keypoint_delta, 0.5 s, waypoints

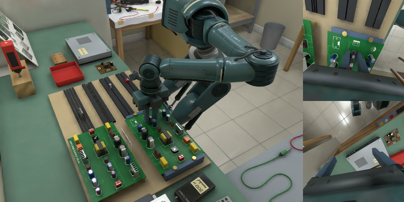R -219 448 1245, 0 100 0, 15 0 -99, 110. L -1 596 594, 0 100 0, 87 0 49, 21. Base. Camera 656, 0 66 75, 100 0 0

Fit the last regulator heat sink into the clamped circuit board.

L459468508503501502495501497
